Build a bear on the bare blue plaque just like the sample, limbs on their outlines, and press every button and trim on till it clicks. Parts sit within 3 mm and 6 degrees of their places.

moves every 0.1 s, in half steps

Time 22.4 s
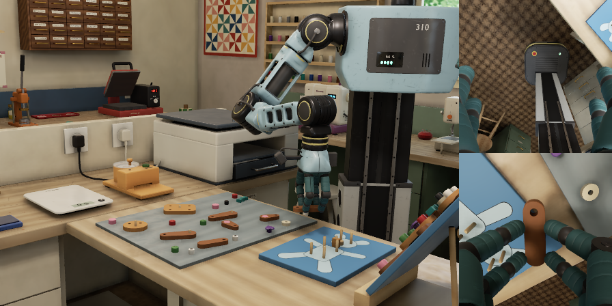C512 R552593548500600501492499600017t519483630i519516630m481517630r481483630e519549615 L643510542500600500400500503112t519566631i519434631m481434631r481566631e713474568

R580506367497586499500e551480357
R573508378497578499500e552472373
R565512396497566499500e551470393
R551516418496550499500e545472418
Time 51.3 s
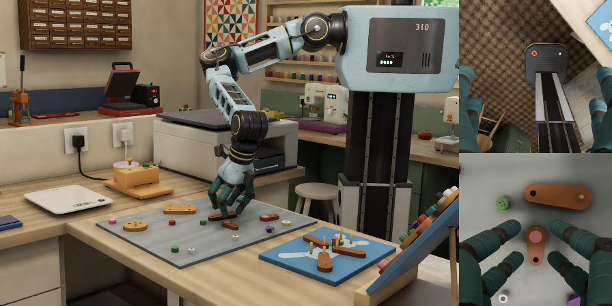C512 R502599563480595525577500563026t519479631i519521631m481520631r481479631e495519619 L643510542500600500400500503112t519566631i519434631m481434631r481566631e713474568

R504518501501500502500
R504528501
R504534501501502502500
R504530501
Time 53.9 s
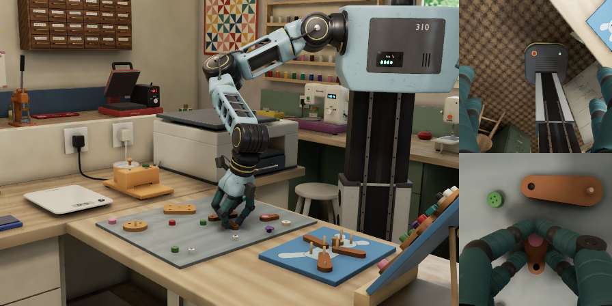C512 R503606563479594525578500563000t519492631i519505631m481518631r481484631e497524617 L643510542500600500400500503112t519566631i519434631m481434631r481566631e713474568

Rt500503499
hold
hold
hold
hold
hold
Rt500502499i500496498
hold
hold
hold
hold
hold
hold
hold
hold
hold
hold
Rt500502499
hold
hold
hold
Ri500497498
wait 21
R503480501
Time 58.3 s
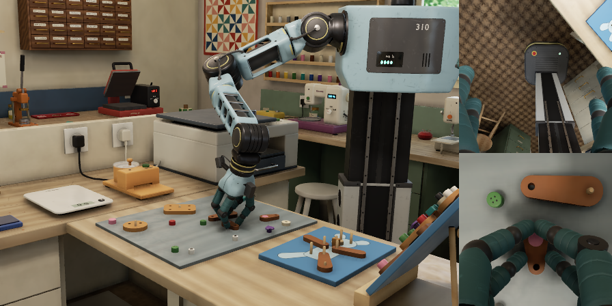C512 R503606563479594525578500563000t519493630i519506630m481518631r481484631e497524617 L643510542500600500400500503112t519566631i519434631m481434631r481566631e713474568

R506460500500502500500
R528436494500510500500
R555424489500520500500
R593432480500534500500
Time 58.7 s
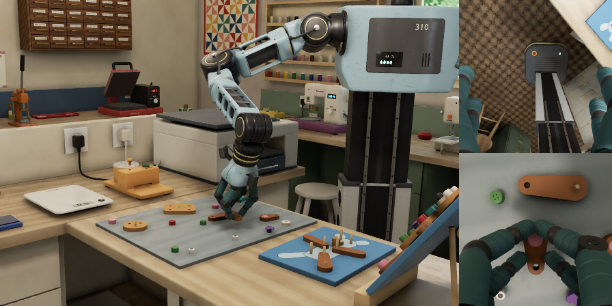C512 R506598562480595526580500559000t519493630i519506630m481517631r481484631e496521617 L643510542500600500400500503112t519566631i519434631m481434631r481566631e713474568

R624450473500544500500
R645470465500552500500
R655484464502558499500e557562429
R657494463502560499500e557546420
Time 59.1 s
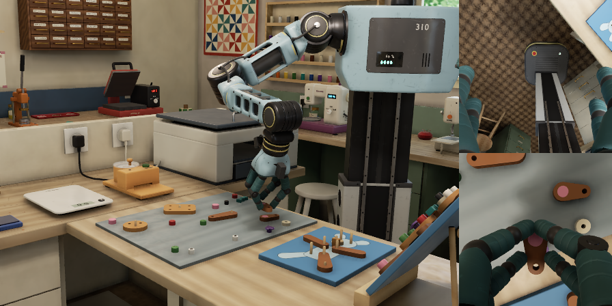C512 R526592557488595530593500536000t519493630i519506630m481517631r481483631e502530610 L643510542500600500400500503112t519566631i519434631m481434631r481566631e713474568

R657500463500560500500e556530419
R653502465500558500500e557522420
R647504467500554500500e562524429
R630508471499548498500
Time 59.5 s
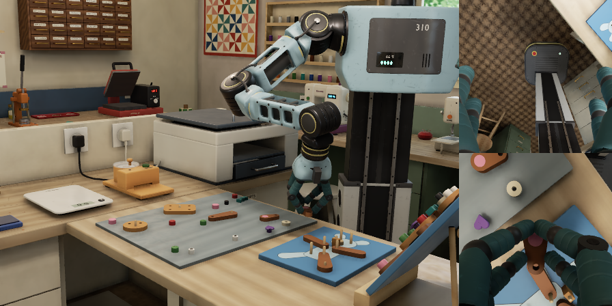C512 R550593550497594533600501505000t519493630i519506630m481517631r481483631e511534597 L643510542500600500400500503112t519566631i519434631m481434631r481566631e713474568

R610514476499540498500
R581518484499528498500
R555520489499518498500
R530514496
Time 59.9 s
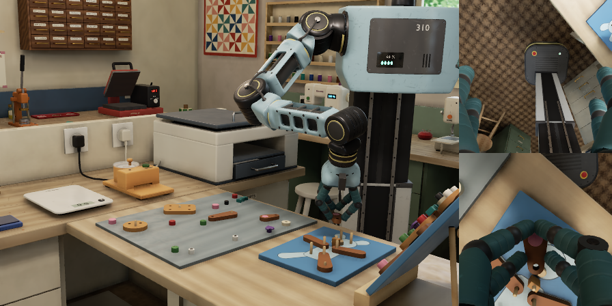C512 R565595547504594533599501487000t519493630i519506630m481517631r481483631e519538591 L643510542500600500400500503112t519566631i519434631m481434631r481566631e713474568

R515508499
hold
hold
hold
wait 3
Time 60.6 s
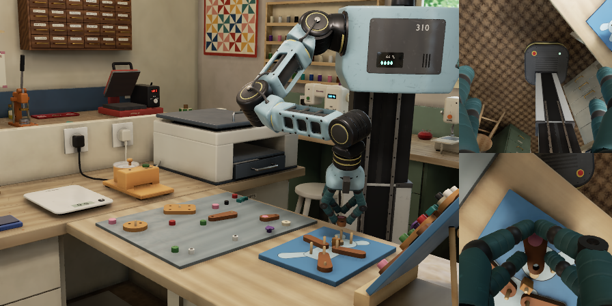C512 R567596546505594533599500486000t519493630i519506630m481517631r481483631e521539591 L643510542500600500400500503112t519566631i519434631m481434631r481566631e713474568

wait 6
R501502502
R499504503
R499506503
R499508503498498501500
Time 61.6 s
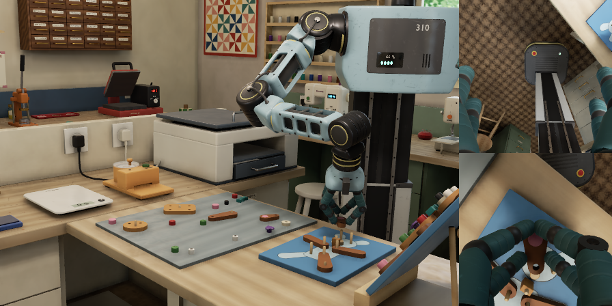C512 R567597546505594533599500486000t519493630i519506630m481517631r481483631e521539591 L643510542500600500400500503112t519566631i519434631m481434631r481566631e713474568

R501508502
R501510502
R501512502500500500500
R501512502
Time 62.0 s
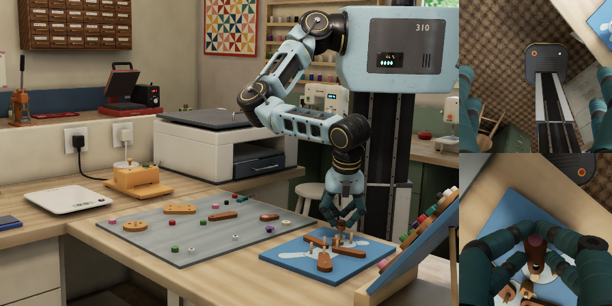C512 R567599546504594532599500486000t519493630i519506630m481517631r481483631e521540591 L643510542500600500400500503112t519566631i519434631m481434631r481566631e713474568

R501512502
R501512502
R501512502
R501512502
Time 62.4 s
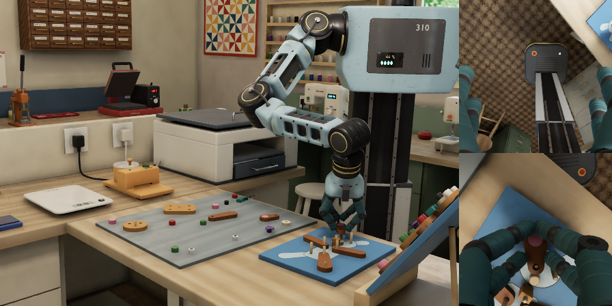C512 R567601546504594533599500486000t519493630i519506630m481517631r481483631e521540591 L643510542500600500400500503112t519566631i519434631m481434631r481566631e713474568

R501512502
R501512502
R501512502
R499514503
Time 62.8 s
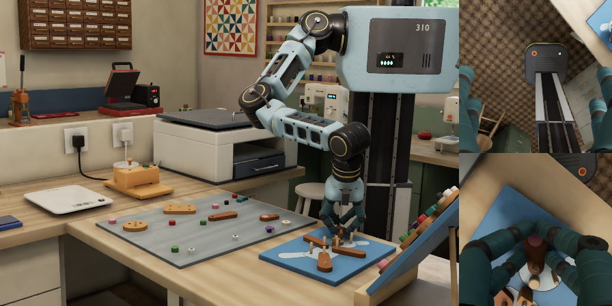C512 R567603546505594533599500486000t519493630i519506630m481517631r481483631e522541591 L643510542500600500400500503112t519566631i519434631m481434631r481566631e713474568

R499514503
R499512503
hold
R501504502
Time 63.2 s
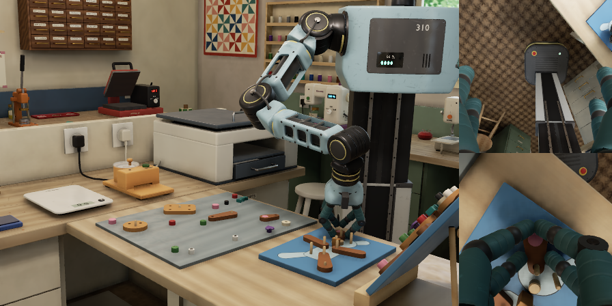C512 R567605546504594533599500486000t519493630i519506630m481517631r481484631e522541591 L643510542500600500400500503112t519566631i519434631m481434631r481566631e713474568

hold
hold
hold
hold
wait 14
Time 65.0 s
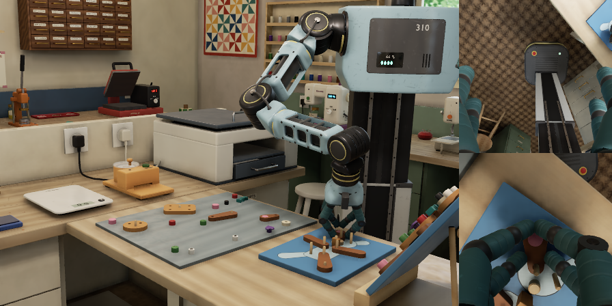C512 R567605546505594532599500486000t519493630i519506630m481517631r481483631e522541591 L643510542500600500400500503112t519566631i519434631m481434631r481566631e713474568

hold
hold
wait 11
Rm500494498
Rt500498500i500501500m500496499r500503499
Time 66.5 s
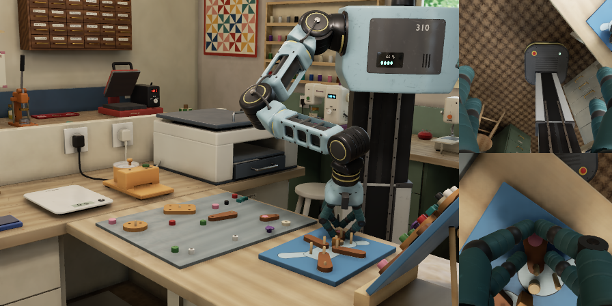C512 R567605546505594532599500486000t519492630i519506630m481517631r481483631e522541591 L643510542500600500400500503112t519566631i519434631m481434631r481566631e713474568

Rt500490501i500510501m500501500r500499500
Rt500486501i500516501m500504500r500496500
Rm500505500r500496501
Rm500505500r500496500
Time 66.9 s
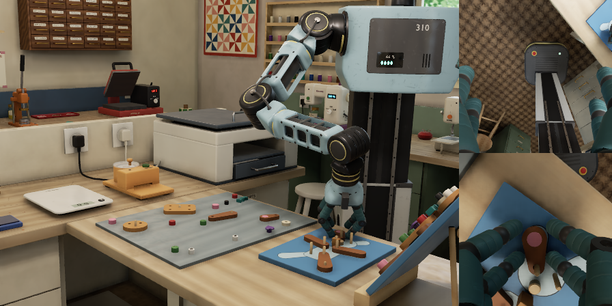C512 R567605546505594532599500486024t519479631i519519631m481519631r481480631e522541591 L643510542500600500400500503112t519566631i519434631m481434631r481566631e713474568

Rr500498500
Rm500503500r500498500
R501496502
R499478504m500502500
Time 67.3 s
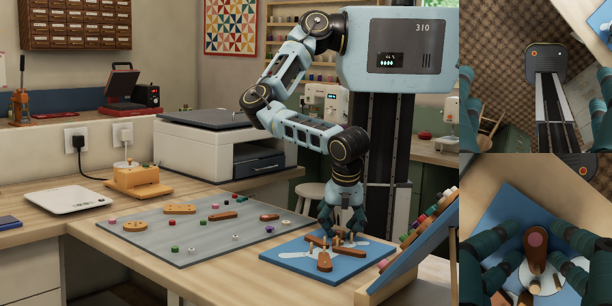C512 R567605546504594533599500486027t519478631i519522631m481522631r481479631e522541591 L643510542500600500400500503112t519566631i519434631m481434631r481566631e713474568

R498460505500496500500m500501500
R486442514500478500500i500499500m500499500
R472438523500456500500
R459446534500434500500e460464501
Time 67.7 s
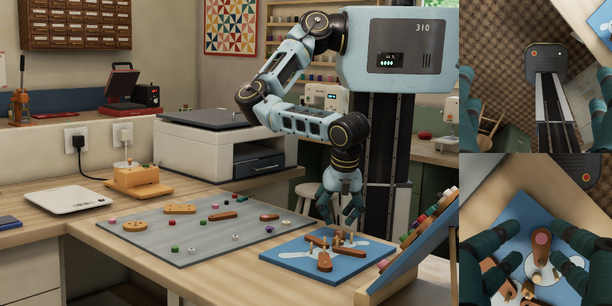C512 R565597548500595532600500500027t519478631i519521631m481522631r481478631e519539592 L643510542500600500400500503112t519566631i519434631m481434631r481566631e713474568

R449462542500420500500m500499500e455456503
R444478545500412500500e455458510
R443488548503410501500e455462518
R443494548503410501500
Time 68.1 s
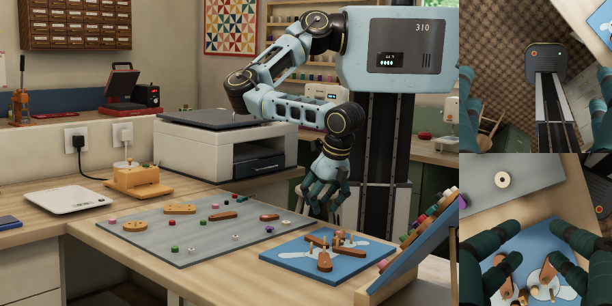C512 R556593555485595528589500545027t519478631i519521631m481521631r481478631e512532594 L643510542500600500400500503112t519566631i519434631m481434631r481566631e713474568

R445496547503410501500
R445498547501410502500
R445498547500408500500
R443498548500408500500
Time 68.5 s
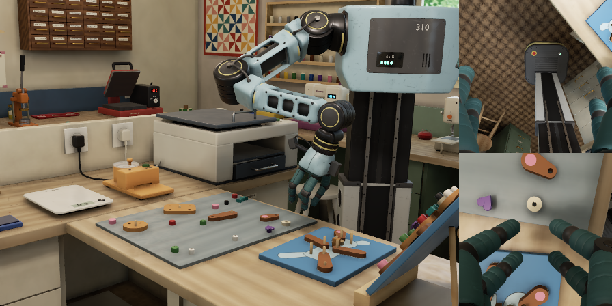C512 R546593562473595517556501583027t519478631i519521631m481521631r481478631e504526599 L643510542500600500400500503112t519566631i519434631m481434631r481566631e713474568

R443500550502408499500
R443502550503410501500
R443502548501410502500
R445504547501412502500
